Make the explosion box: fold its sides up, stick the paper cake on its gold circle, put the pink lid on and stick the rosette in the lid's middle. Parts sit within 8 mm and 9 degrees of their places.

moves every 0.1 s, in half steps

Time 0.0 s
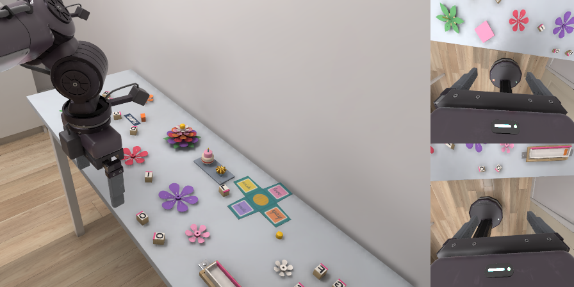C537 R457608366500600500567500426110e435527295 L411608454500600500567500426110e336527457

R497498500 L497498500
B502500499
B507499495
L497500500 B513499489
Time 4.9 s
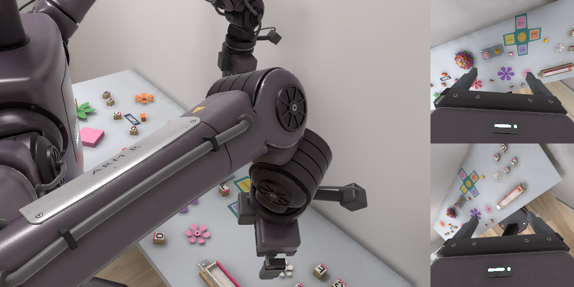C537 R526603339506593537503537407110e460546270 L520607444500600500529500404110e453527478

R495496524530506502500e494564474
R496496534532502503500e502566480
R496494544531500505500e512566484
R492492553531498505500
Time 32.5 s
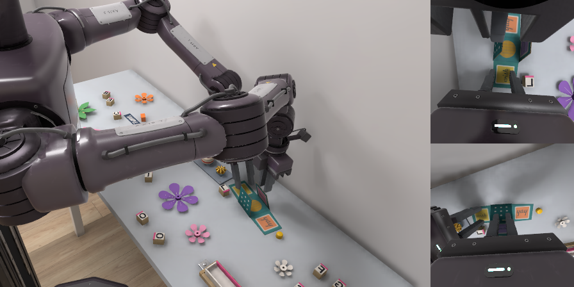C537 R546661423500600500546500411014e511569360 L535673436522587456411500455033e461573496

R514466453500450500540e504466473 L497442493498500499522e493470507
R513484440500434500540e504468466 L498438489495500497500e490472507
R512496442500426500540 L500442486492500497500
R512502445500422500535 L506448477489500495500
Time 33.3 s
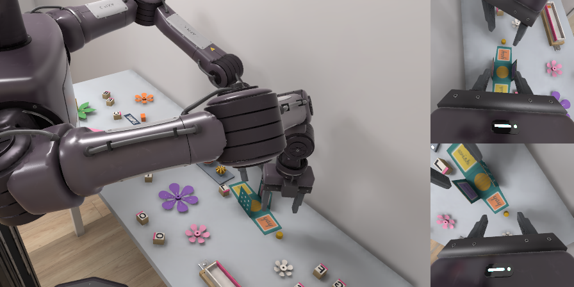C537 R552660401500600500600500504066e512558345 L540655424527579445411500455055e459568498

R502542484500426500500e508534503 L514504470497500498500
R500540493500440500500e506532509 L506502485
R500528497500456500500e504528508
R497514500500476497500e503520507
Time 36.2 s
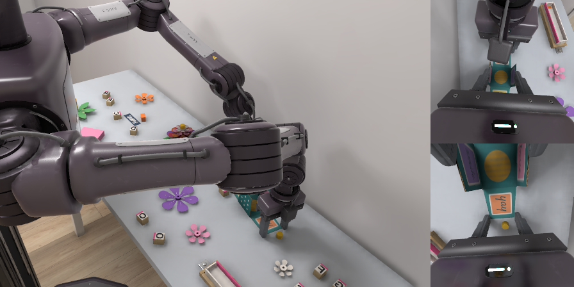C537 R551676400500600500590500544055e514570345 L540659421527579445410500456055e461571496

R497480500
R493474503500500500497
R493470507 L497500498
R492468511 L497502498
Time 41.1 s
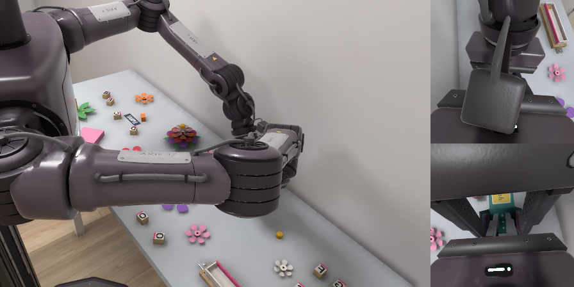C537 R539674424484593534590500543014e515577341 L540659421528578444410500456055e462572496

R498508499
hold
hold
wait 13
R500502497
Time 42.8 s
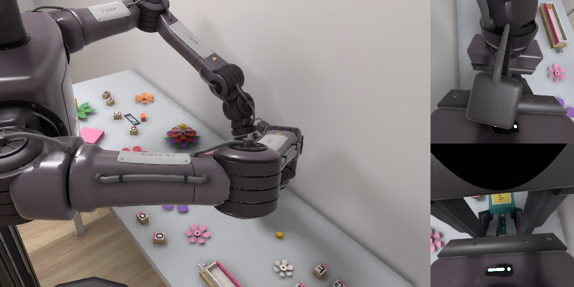C537 R539674424484593534590500543014e515577341 L540659421528578444410500456055e462572496

R501490496
R501474491
R507458483
R512450469 L494504501
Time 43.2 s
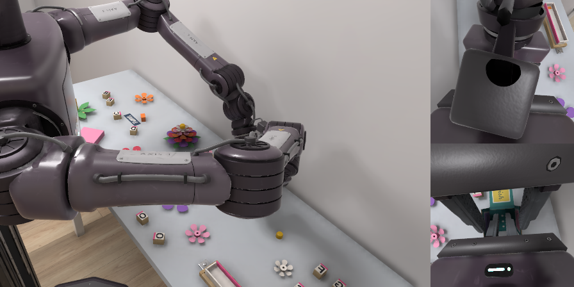C537 R540670422484593534590500543014e515574338 L540659421528578444410500456055e462572496

R517444458 L491494513508500503500
R519444457502500501540 L485484528514500508512e502466494
R511452471505500503500 L477484543525500513500
R502464487509500504500 L472496553537500517500
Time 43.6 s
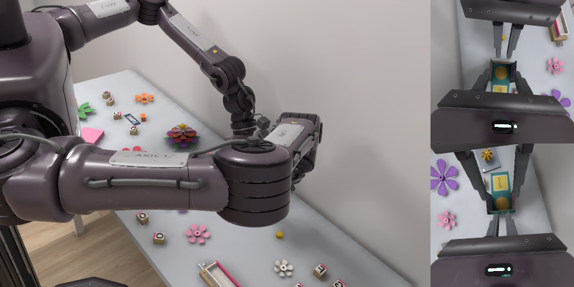C537 R544658415483592536590500543014e515568330 L537658427523585453410500456055e461565495

R492480504514500508500 L469506557542500520500
R488492516520500510500 L473514552542500520500
R486498522522500511500 L479528544542500520500
R485500524522500511500 L483540534539500521500
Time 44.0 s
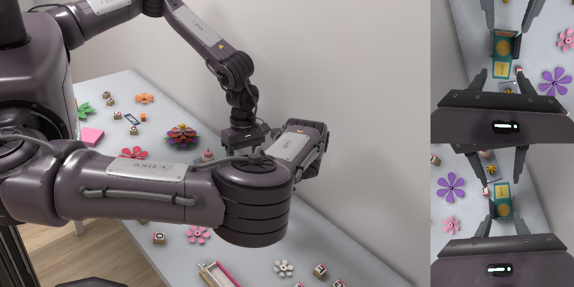C537 R542656417477585547590500543054e514572325 L532661438510598482410500456067e467558486

R488500521519500508500 L486536522533500516500
R490500515514500505500 L490528515525502510500e533518447
Re501502506 L494514508513502507500e518520471
L496504502503500502500
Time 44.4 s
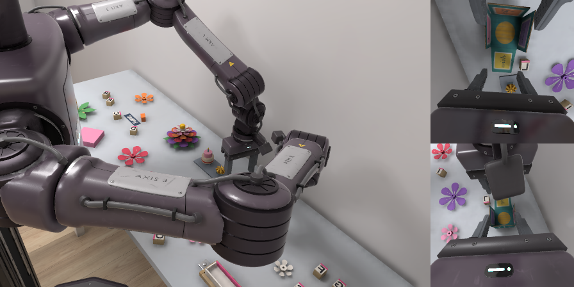C537 R540656420473579556590500543054e514575323 L530667441500600499410500457067e474561476

hold
hold
L497498500
hold
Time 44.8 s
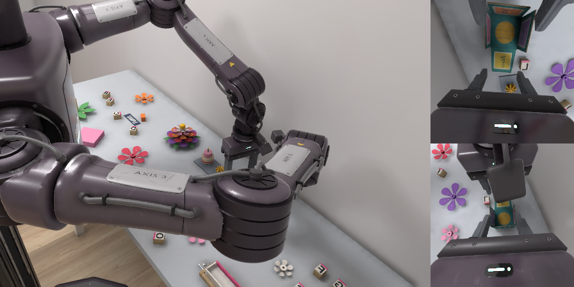C537 R540656421474579556590500544054e514574323 L530667441500600500410500457067e474561476

R496502502 L499510502
R493506510 L498530503
R493508510 L497540505
R495512507 L498536503
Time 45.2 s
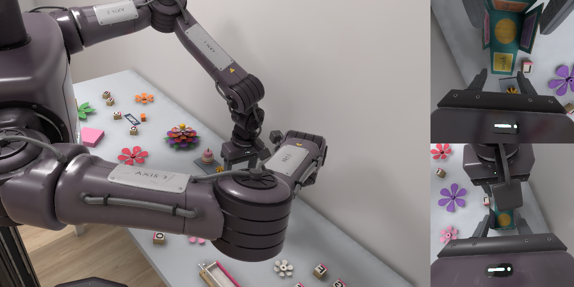C537 R540657422474579556590500543054e514575324 L530673442500600500410500456067e475564476

R497510500 L500526500e507532493
R497506500 L497518498e505530496
R497500500 L496510499e503520500
hold
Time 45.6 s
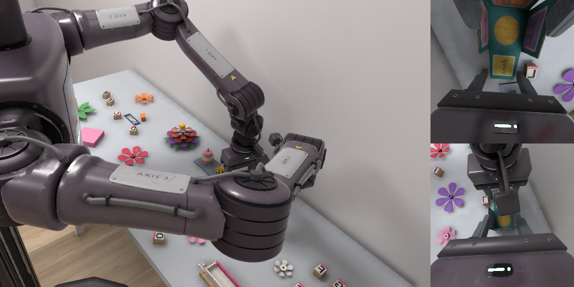C537 R540659422474579556590500543054e514576325 L530677442500600500410500457067e475569476

hold
hold
L496502502502500501488
hold
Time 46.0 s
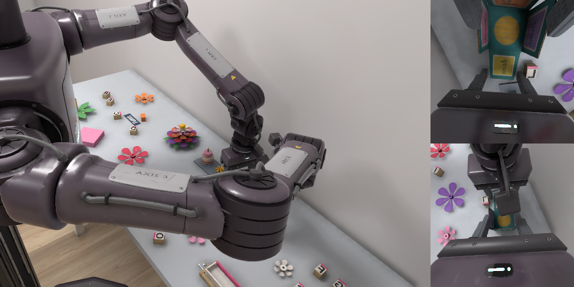C537 R540659422474579556590500543054e514576325 L530677442500600500410500457067e475569476

hold
hold
hold
L496502499500500500497
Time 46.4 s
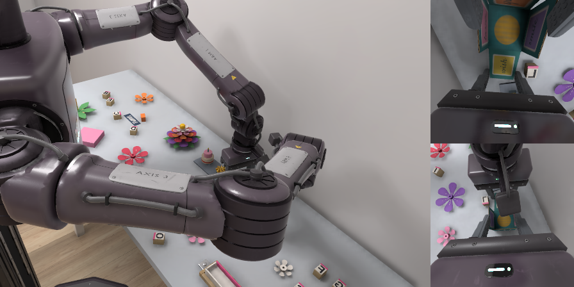C537 R540659422474579556590500543054e514576325 L531677442500600500410500457057e475569476

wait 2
L496498499
L496494499
L497488500
L498484499
L499480494
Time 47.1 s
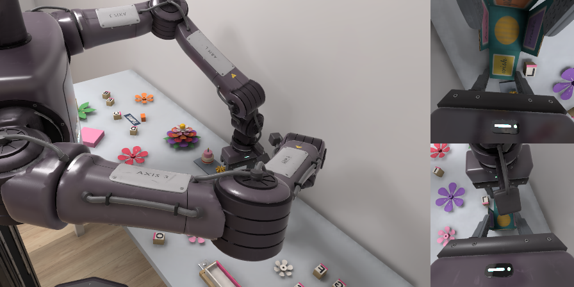C537 R540659422474579556590500543054e514576325 L530676442500600500410500457056e475568476

R497500500 L500476493
R497502500 L504474491
R497504500 L505474486
R497504500 L507474480
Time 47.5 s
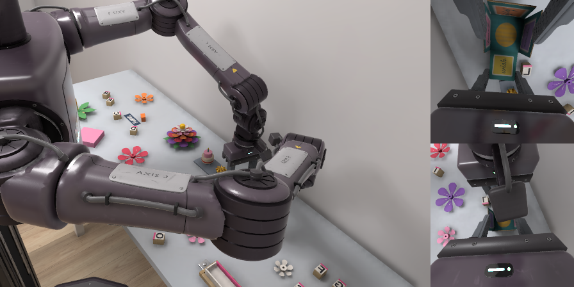C537 R540659422474579556590500544054e514576325 L531670440500600500410500457056e475565475

R496506499 L509478477
R496506499 L508484479
R497508498 L507488480500500500510
L504492488
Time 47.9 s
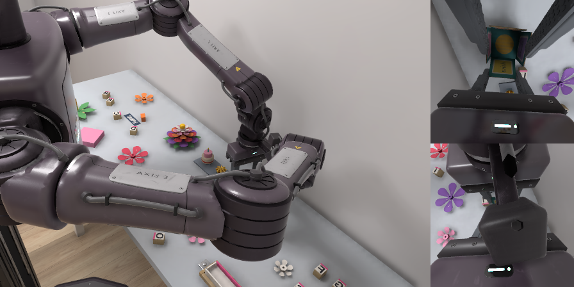C537 R539659423473578556590499544054e514576325 L534667435500600500410500457057e477564471

hold
hold
L497498505498500499464
L487488525495500497500
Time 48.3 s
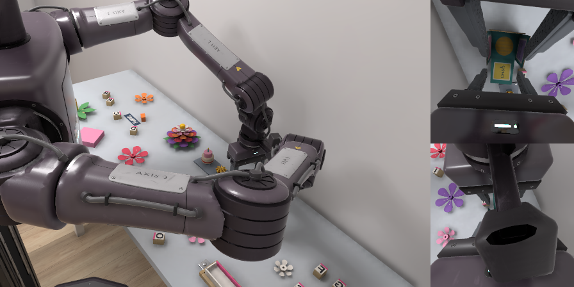C537 R539659423473578556590499544054e514577325 L534666435500600500410500457067e476564471

L475482549489500495500
R497508498497500500500 L472492553487500493500
L476506544489500495500
L486506522492500497500
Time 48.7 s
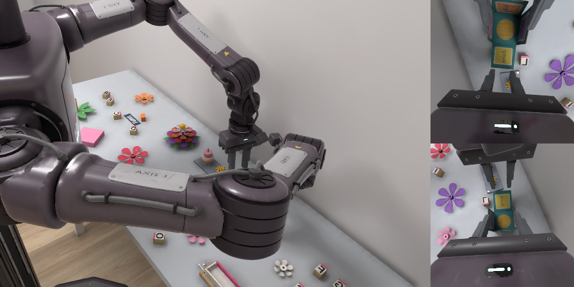C537 R539659423473578556590500544054e514577325 L529665445504600492410501457031e468563486

L495502507
Le503494492
hold
hold
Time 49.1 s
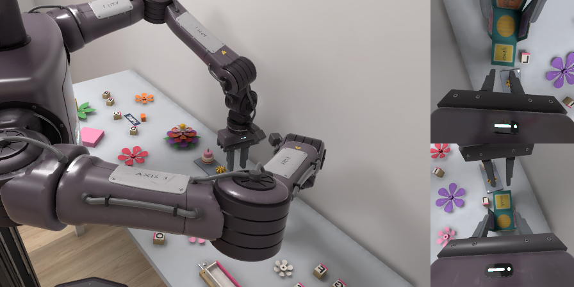C537 R539659423473578556590500544054e514577325 L529665446505599491410500457031e467562487

hold
L499508502498500499484
L499516502497502498500
L499524502497502498500
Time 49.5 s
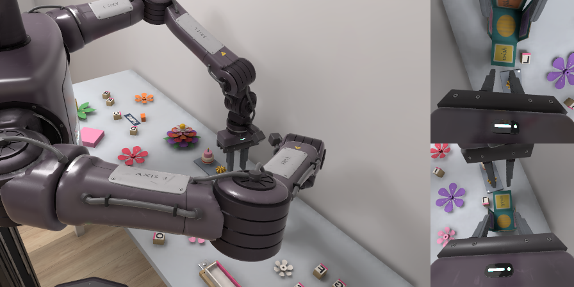C537 R539659423473578556590500544054e514577325 L529667446505599490410500457031e467563487

L502526497494500498500
L508506481489500495500
L514486466483500493500
L516482460481500492500
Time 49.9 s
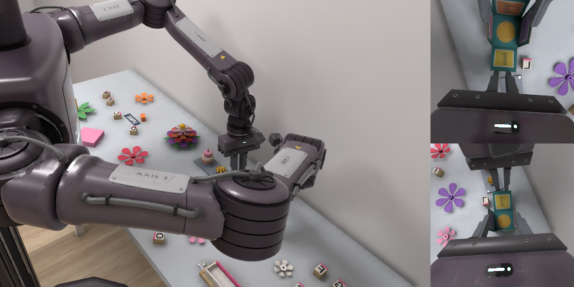C537 R539659423473578556590500544054e514577325 L531669442509598482410500457015e466566489

L515490459481500492500
L516492460481500489500
L519490460481500489500
L520494455487500493500
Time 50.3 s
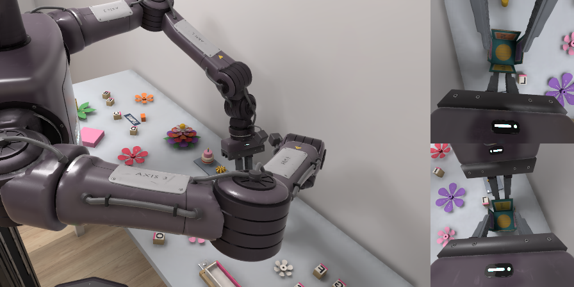C537 R539659423473578556590500544054e514577325 L535667433516593468410500457015e465570492

L519500452
L521512454e532508459
L519524457
L513530468
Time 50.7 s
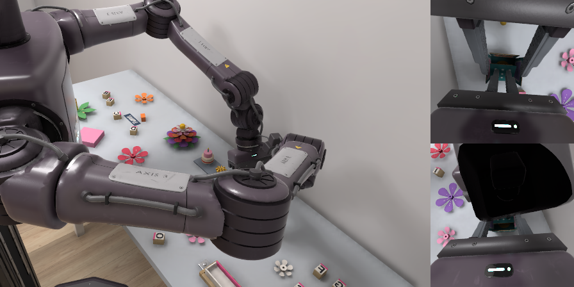C537 R539659422473578556590500544054e514576325 L539669425516593466410500457015e470572485

L508528479
L504522491
L501518496
L498510499
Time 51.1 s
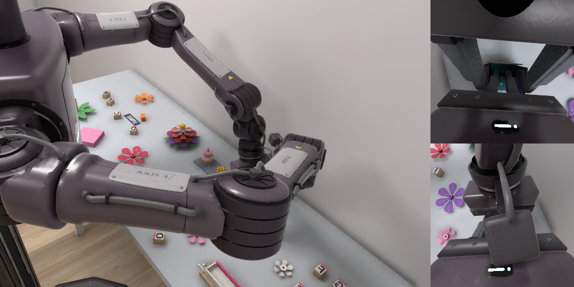C537 R539659423473578556590500544054e514576325 L541675420516593466410500457015e473576481

hold
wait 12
L497502500
L496490502
L495476507
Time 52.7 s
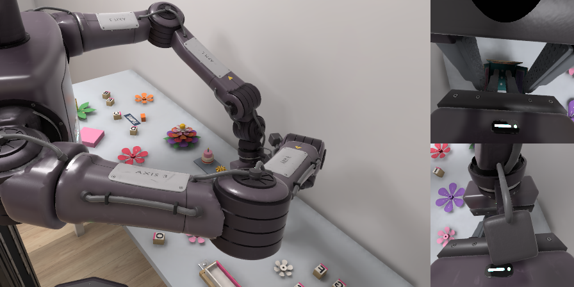C537 R539659422473578556590500544054e514576326 L541675420516593466410500457015e472576481

L492458519
R497506498 L483448530
R497498498498502499500 L479444539
R497488493498502499521 L476444544500500500540
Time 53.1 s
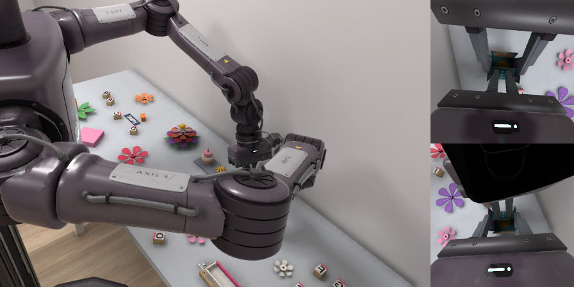C537 R539659422473579556590500543054e514576325 L538664426517593466410501457015e468570488

R502476487500502500500 L479448536499500502540e475466524
R506468482 L484454526499500502540
R507470476 L489466519500500500540
R507476476 L490478517
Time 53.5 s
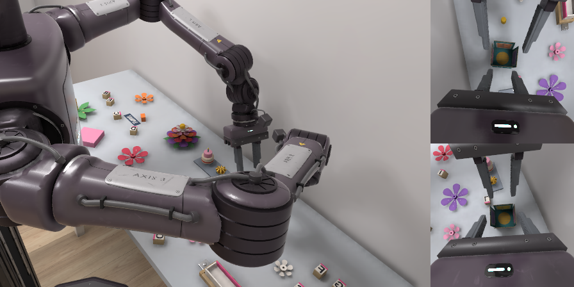C537 R541654419474579556590500543075e514574321 L535654433516593466410500457049e462564494

R506488485 L492488511
L495496504
hold
hold
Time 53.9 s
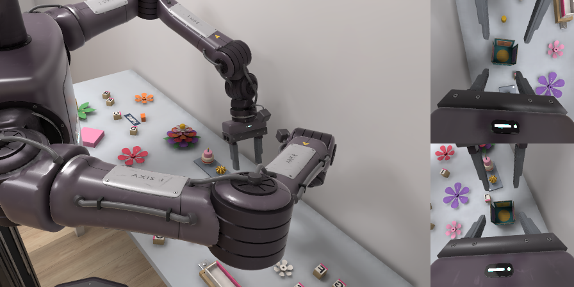C537 R542652417474579556590500543075e513573320 L534653434516593466410500457060e461563495

hold
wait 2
R511498481 L476500523508496506484
R528498461 L451500548518488513500
R541496446 L434500568524482517500
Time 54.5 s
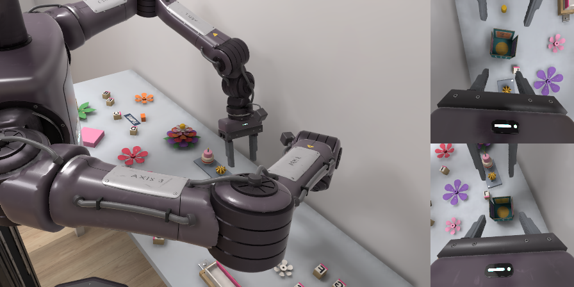C537 R545652413474579556590500543075e513573319 L529653440513595472412499453060e459561496

R546496439 L423502580529480518500e479474512
R539496449 L418502584529478518500e477472511
R527498463 L422504582530480517500e479480512
R514498480 L439514562521486512500
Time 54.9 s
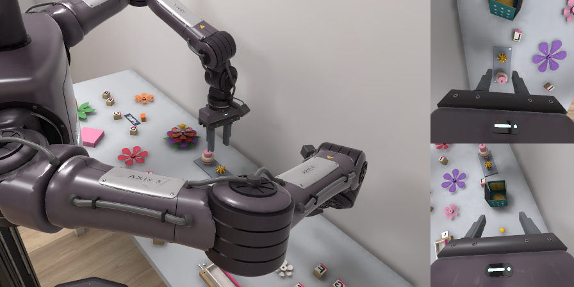C537 R553652403474579556590500543075e513571317 L515654455504600492419499441044e453556500

L459522540513492507500
L479518519
L493506507502498501500
hold
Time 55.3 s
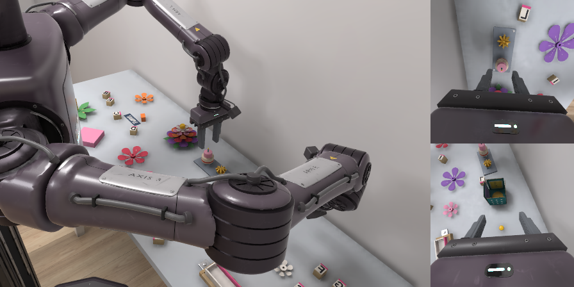C537 R554652401474579556590500543075e513571317 L507657463500600500423500437044e451557502

hold
hold
hold
R496500499
hold
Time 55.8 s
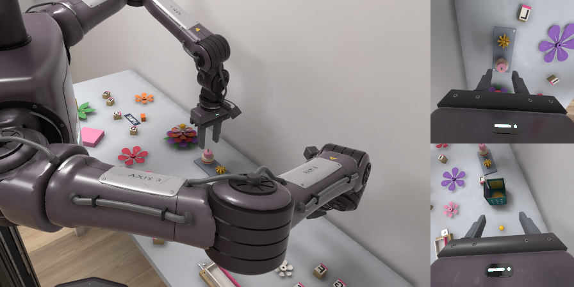C537 R554652401474579556590500543075e513571317 L507657463500600500423500437044e452557501

hold
hold
L497516500
L499534502
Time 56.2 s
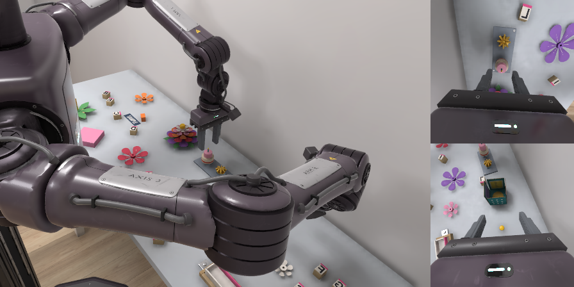C537 R554652401474579556590500543075e513571317 L507660463500600500423500437044e452558501

L499542502
L499538502
L498526499
L498514499500500500481
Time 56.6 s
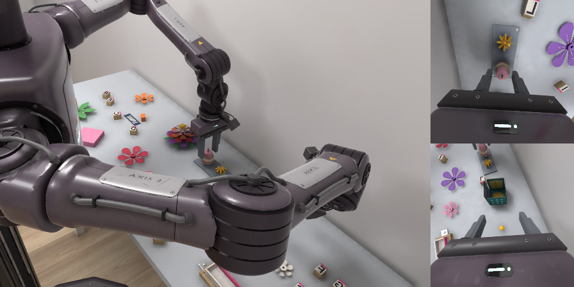C537 R554652401474579556590500543075e513571317 L508667463500600500423500437044e454562501

L497506500
hold
L498500499
hold
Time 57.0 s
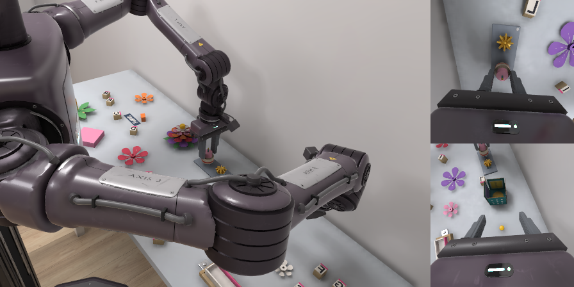C537 R554652401474579556590500543075e513571317 L508668463500600500423500437036e454563501

hold
hold
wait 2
L500472497
L502444494e497468493
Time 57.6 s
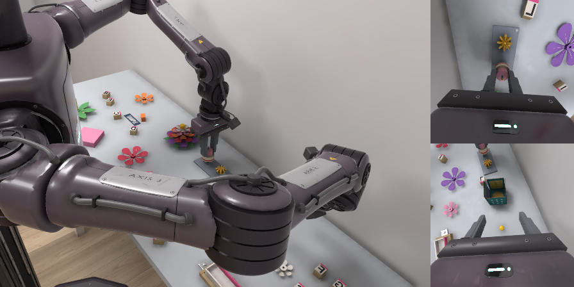C537 R554652401474579556590500543075e513571317 L508664463500600500423500437026e454562501

L509424484500502500500
L518422471500504500500
L535442451500508500500
L549470434500512500500
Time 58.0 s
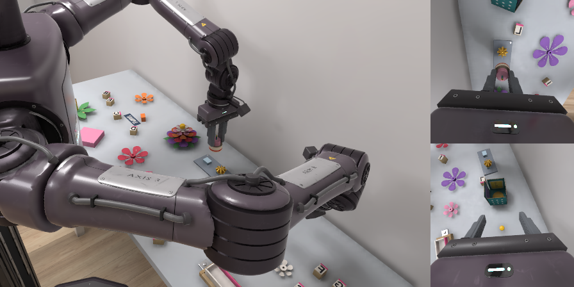C537 R554652401474579556590500543075e513571317 L514650455500600500420500440026e456554497

L556490425500514500500
L559496424500514500500e564500421
L557498423500514500500
L556498425500514500500
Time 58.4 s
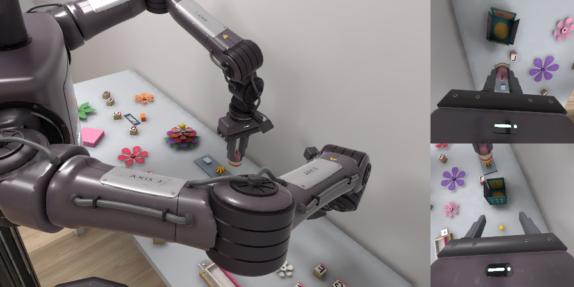C537 R554652401474579556590500543075e513571317 L526650440499600500415500448026e469554481

L555502424500512500500
L554504428501512498500
L545506441500512497500
L532506459498508499500
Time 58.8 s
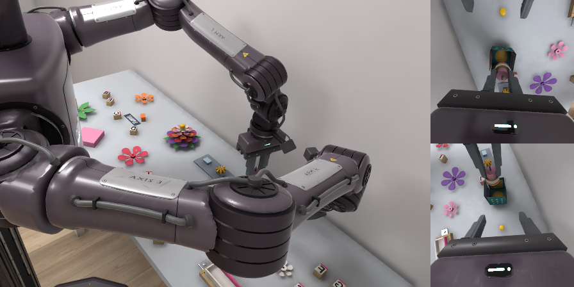C537 R554652401474579556590500543075e513571317 L538651424499600501410500456026e478557463

L514504480
hold
L495498504500500497500
R496498502 L496498502
